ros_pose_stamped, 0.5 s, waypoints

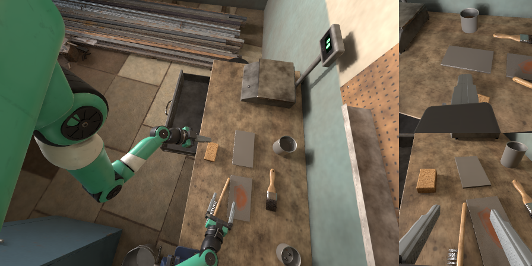R 313 26 1059, 41 73 -55, 87 -49 0, 80. L 263 294 1128, 80 5 -60, 6 -100 0, 0. Base. Camera 204 56 1842, 3 36 -93, 100 -7 0
right_pose: {position: {x: 0.3133, y: 0.0256, z: 1.0591}, orientation: {x: -0.759, y: -0.447, z: -0.408, w: 0.239}}
right_gripper: {position: 0.0800}
left_pose: {position: {x: 0.2635, y: 0.2942, z: 1.1275}, orientation: {x: -0.894, y: -0.026, z: -0.448, w: 0.013}}
left_gripper: {position: 0.0000}
base: {forward: 0.0000, left: 0.0000, turn_left: 0.000}

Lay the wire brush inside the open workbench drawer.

right_pose: {position: {x: 0.3149, y: 0.0293, z: 0.9524}, orientation: {x: -0.762, y: -0.447, z: -0.404, w: 0.236}}
left_pose: {position: {x: 0.2637, y: 0.2944, z: 1.0237}, orientation: {x: -0.894, y: -0.026, z: -0.448, w: 0.013}}
base: {forward: 0.0003, left: 0.0002, turn_left: 0.000}
